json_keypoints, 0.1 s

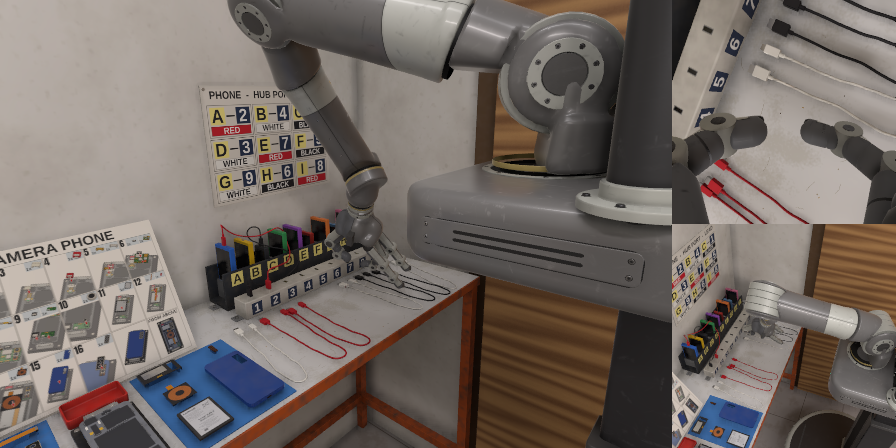R 566 -208 878, 36 -27 -89, -89 -38 -24, 27, tips 0 -26 157, 30 125 157, 0 24 160, -30 125 157. Base. Camera -108 535 1267, 68 -68 -27, -72 -70 -4
{"arm": {"points": [523.4, -175.9, 985.1, 586.9, -199.3, 883.4, 545.4, -217.2, 872.2], "thumb": [0.0, -26.0, 157.3], "index": [30.3, 124.9, 156.7], "middle": [0.0, 23.9, 160.1], "ring": [-30.3, 125.2, 156.5]}, "base": [0.0, 0.0, 0.000]}

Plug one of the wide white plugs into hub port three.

{"arm": {"points": [534.2, -178.9, 976.9, 598.1, -201.6, 875.1, 558.9, -225.5, 866.6], "thumb": [0.0, -26.3, 157.4], "index": [30.3, 125.1, 157.1], "middle": [0.0, 24.0, 160.0], "ring": [-30.3, 125.2, 156.6]}}
